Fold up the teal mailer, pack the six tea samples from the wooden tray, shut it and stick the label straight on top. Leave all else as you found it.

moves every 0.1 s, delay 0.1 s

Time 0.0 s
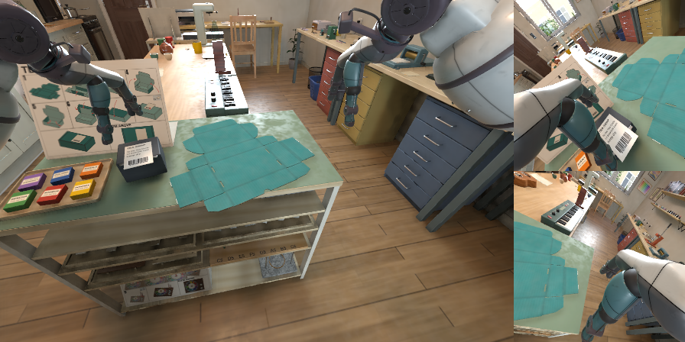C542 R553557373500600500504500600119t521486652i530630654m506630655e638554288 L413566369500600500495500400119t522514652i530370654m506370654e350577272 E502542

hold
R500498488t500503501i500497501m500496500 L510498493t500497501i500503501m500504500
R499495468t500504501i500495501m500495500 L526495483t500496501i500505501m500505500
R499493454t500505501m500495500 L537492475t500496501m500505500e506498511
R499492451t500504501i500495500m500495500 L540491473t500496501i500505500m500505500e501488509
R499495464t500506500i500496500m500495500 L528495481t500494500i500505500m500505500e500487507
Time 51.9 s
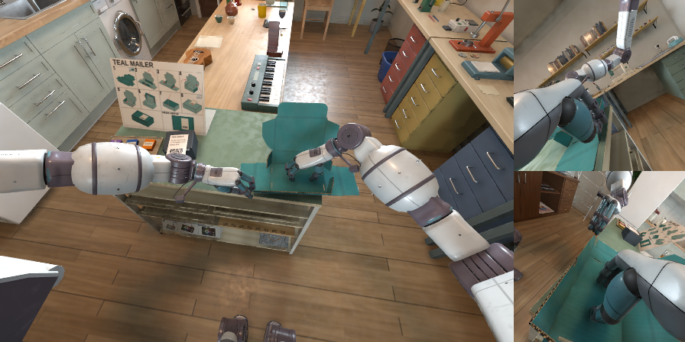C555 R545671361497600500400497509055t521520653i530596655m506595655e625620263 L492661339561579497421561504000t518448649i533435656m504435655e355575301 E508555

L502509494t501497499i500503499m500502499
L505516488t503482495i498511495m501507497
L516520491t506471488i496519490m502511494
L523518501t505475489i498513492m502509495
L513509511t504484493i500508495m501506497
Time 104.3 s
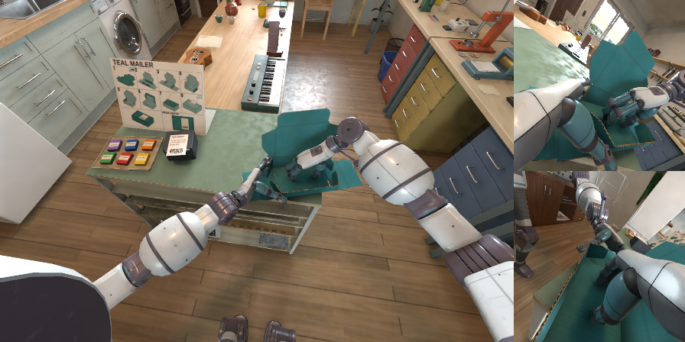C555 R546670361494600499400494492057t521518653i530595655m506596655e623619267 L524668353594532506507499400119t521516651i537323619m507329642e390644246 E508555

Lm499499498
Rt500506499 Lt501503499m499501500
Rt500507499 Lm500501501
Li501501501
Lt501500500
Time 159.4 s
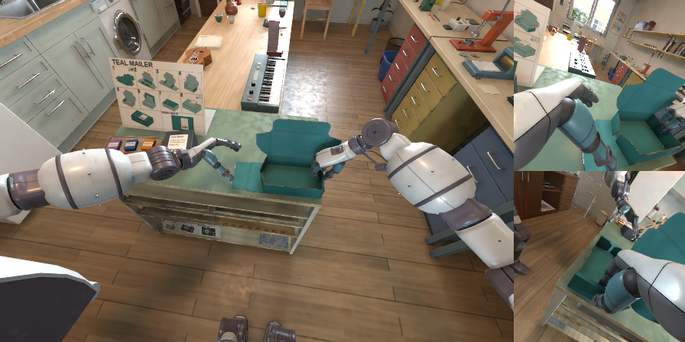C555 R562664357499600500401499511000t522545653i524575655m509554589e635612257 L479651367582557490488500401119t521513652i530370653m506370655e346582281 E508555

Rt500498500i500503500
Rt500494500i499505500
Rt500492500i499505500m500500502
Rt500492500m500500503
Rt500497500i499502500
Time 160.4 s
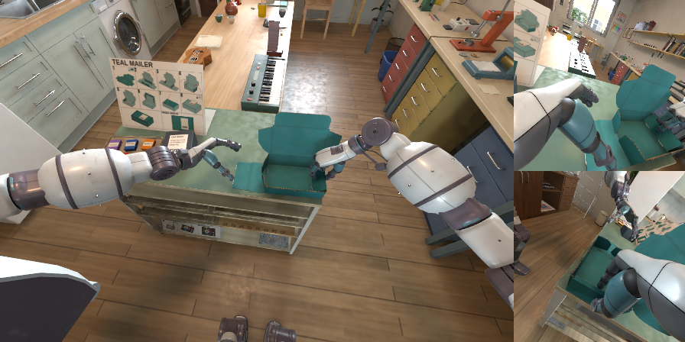C555 R561664357499600500401499512013t521536653i523583655m509554592e635612257 L479651367582557490488500401119t521513652i530370653m506370655e346582281 E508555

Ri500498499
Rt500504499i500498499
Rt501507498i501495499m500500498
Rm500500497
Ri501494499m500500496
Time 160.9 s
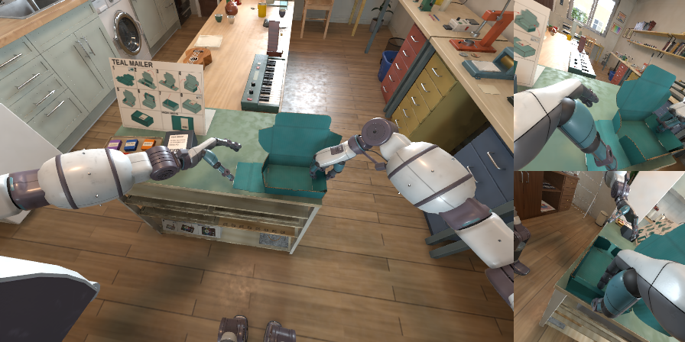C555 R561664357499600500401499512010t522538653i523582654m509554592e635612257 L479651367582557490488500401119t521513652i530370653m506370655e346582281 E508555

Rt500506499i500494499m500500497
Rt500506499m500500497
Rt500507499i501494499m500500497
Rt500507498i501493498
Rt500508498i501492498m500500498
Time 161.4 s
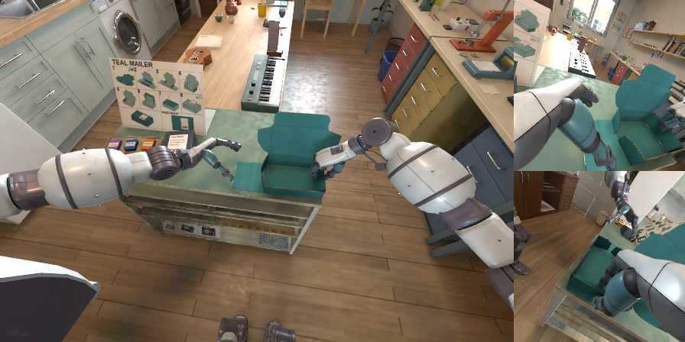C555 R561664357499600500401499512004t522542652i524578654m509554586e635612257 L479651367582557490488500401119t521513652i530370653m506370655e346582281 E508555

Rt500508498i501491498m500500497
Rt501508498m500500496
Rt501506499i501494499
Rt500504499i500496499m500500497
Rt500501500i500499500m500501497
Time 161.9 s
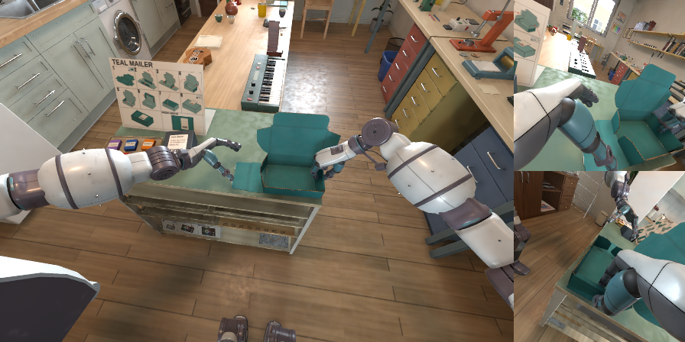C555 R561664357499600500401499512000t522545652i524576654m509554582e635612257 L479651367582557490488500401119t521513652i530370653m506370655e346582281 E508555

Rt500499500i499500500m500501498
Rt500498500i500501500m500500501
Rt500498500i500501500m500499503
Rm500499505
Rm500500505
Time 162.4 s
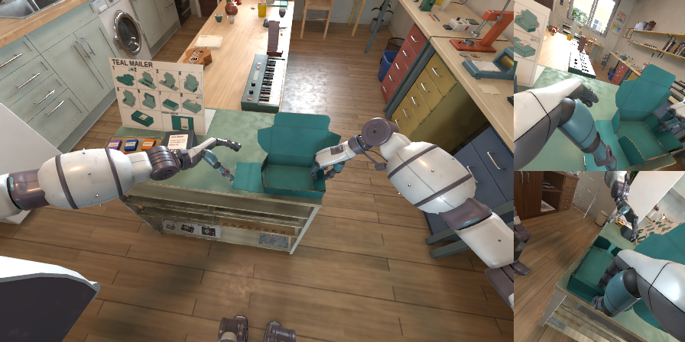C555 R561664357499600500401499512005t521541653i523579654m509554582e635612257 L479651367582557490488500401119t521513652i530370653m506370655e346582281 E508555

Ri499500500m500500505
hold
Rm499500503
Rt500500501
R500501500t500501500i500498499m500500502
R500503499t501509498i501492498m500500501
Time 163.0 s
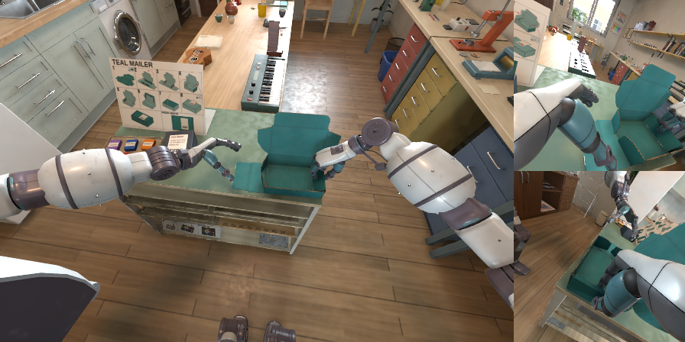C555 R561664357499600500401499511006t521541653i523580655m508554588e635612257 L479651367582557490488500401119t521513652i530370653m506370655e346582281 E508555

R500505499t502517495i503484496m500500497
R500505499t502522492i503479493m500500496
R501503499t502519493i503482494m500500496
Ri503483494m500500496
R501502500t502515495m500500496
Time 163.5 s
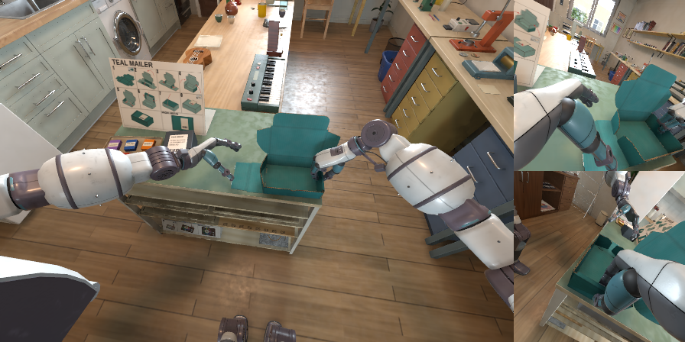C555 R562665357499600500401499512000t522548651i524573653m509554586e635612256 L479651367582557490488500401119t521513652i530370653m506370655e346582281 E508555

R501501500m500500496
Rm500500496
hold
Rt501514495i502482494m500501498 L500500500
hold
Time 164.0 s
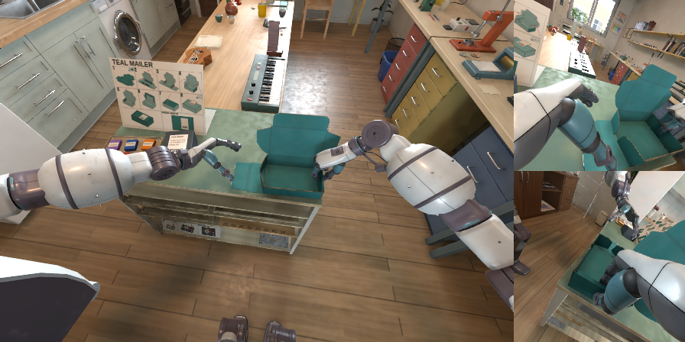C555 R562666357499600500401499512000t522550651i525573653m509554579e635612256 L479651367582557490488500401119t521513652i530370653m506370655e346582281 E508555

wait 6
R501505500t501512496i502485494
R501508500t501507498i502490496
R501510500t500504499i501493497
R501513500t501502500i501495499
R502513500t500501500i500497500
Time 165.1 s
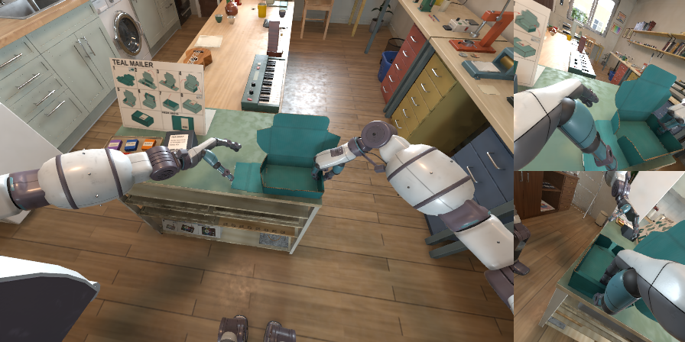C555 R562667357499600500401499512000t522548651i524573653m509555579e635613257 L479651367582557490488500401119t521513652i530370653m506370655e346582281 E508555

R502511500i500498500
R502513500t500501500i500499500
R501514500t500502500
R501515500m500500504
hold
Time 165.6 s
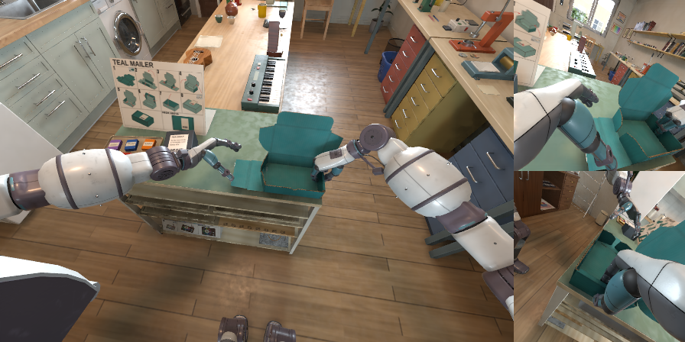C555 R562669358499600501401499512000t522546652i524573654m509556575e634614256 L479651367582557490488500401119t521513652i530370653m506370655e346583281 E508555

R502514500m500499507
hold
R502510500t500503499
R502506500m500499508
R502502500
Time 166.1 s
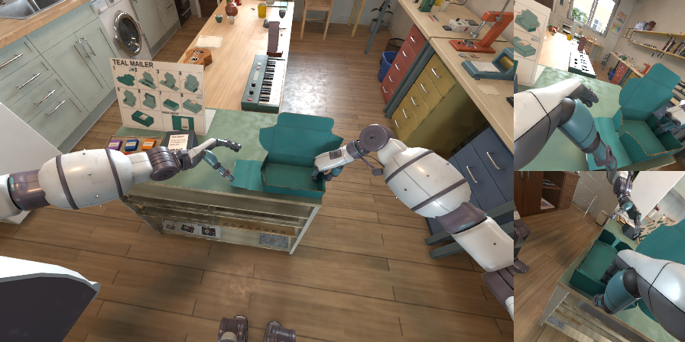C555 R562669358499600501401499511000t522546653i524573654m509555575e634614256 L479651367582557490488500401119t521513652i530370653m506370655e346583281 E508555

R502500500i500499500
R501501500t500502500
Rt500501500
Ri501497499
hold
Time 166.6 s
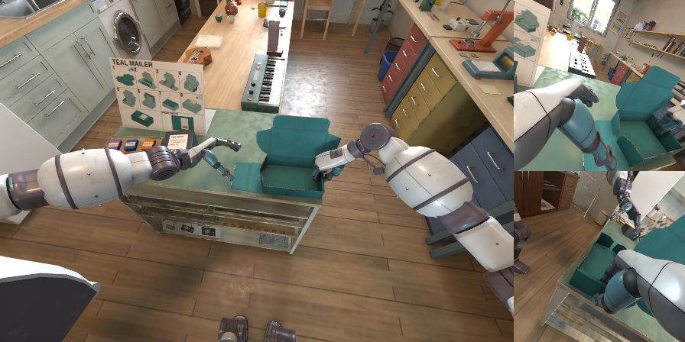C555 R562668357499600501401499512000t522547652i524575654m509555580e635613256 L479651367582557490488500401119t521513652i530370653m506370655e346582281 E508555

hold
hold
hold
hold
hold
hold
hold
Rm500500503
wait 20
R501503499499501499500 L501501501502504501500t500495501i500505501m500501500
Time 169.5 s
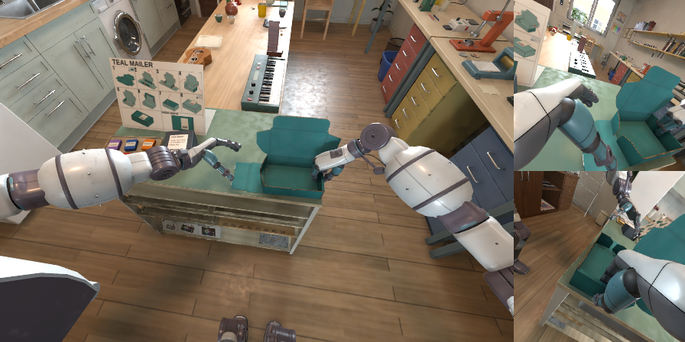C555 R562668357499600500401499512000t522547652i524575654m509554581e635613256 L479651367582557490488500401119t521513652i530370653m506370655e346582281 E508555

R501503498499502499500t501509497i501489497 L501501501505507502500t500491501i500509501m500505500
R500503498499503500500t502520493i503478492 L500500503506508502500t500489501i500511501m500508500
Rt504530487i505469486m500500501 L500502501506508502500t500489500i500510500m500510500
R501503498i506470486m500501499 L499501502507508502500t500489500i500510500m500511500
Rm500501498 L499502501507509502500t500489500i500510500m500511500
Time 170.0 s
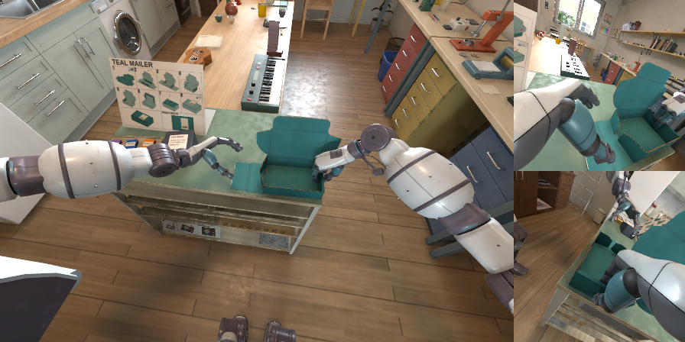C555 R562668356499600500401499515000t521549652i524572654m509555581e635613255 L479651367579560486477508403102t522502653i530382655m506377654e347573289 E508555

L500501502508510502500t500489500i500511500m500511500
Rt505529487 L501501501509512502500t500489500i500511500m500511500
Rm500500499 L500503501509513503500t500488500i500511500m500511500
L500502501510513503500t500490500i500511500m500511500
L500502501510513502500t500491500i500511500m500511500
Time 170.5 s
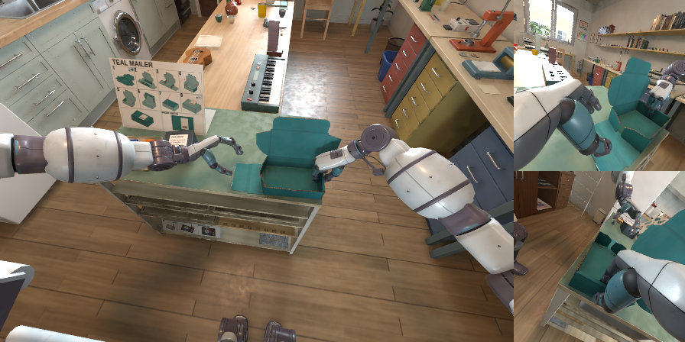C555 R562668356499600500401499515000t521549652i524572654m509556579e635613255 L478653367573566482458522412068t522485653i530399654m506395655e351562300 E508555

L500503501510513502500t500492500i500510500m500512500
L500503501510513502500t500493500i500505500m500510500
L500503501510513502500t500498500i500503500m500505500
L500503501511512502500t500498500m500503500
L500503501511512501500t500497499i500505499
